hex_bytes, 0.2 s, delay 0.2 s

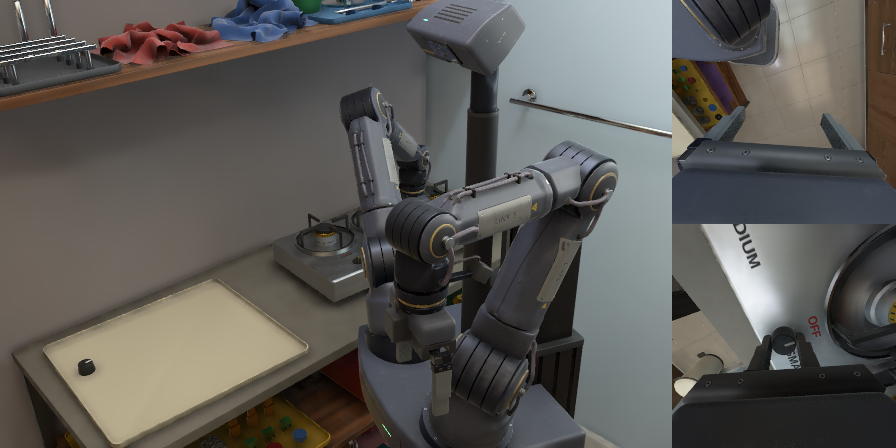R 165 881 1733, 0 100 0, -36 0 93, 34. L 84 613 771, 0 100 0, 30 0 -95, 110. Base. Camera 1781, -2 44 90, 100 5 0

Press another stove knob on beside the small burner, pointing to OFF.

8007FD80B8008008009517FF805801800800800000800800800
